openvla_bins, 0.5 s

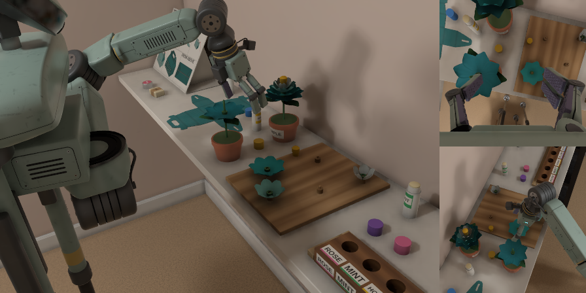R 64 -118 1067, 33 70 63, 63 34 -70, 109. Camera 633, -9 -87 -49

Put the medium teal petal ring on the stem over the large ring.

165 207 127 129 147 140 232
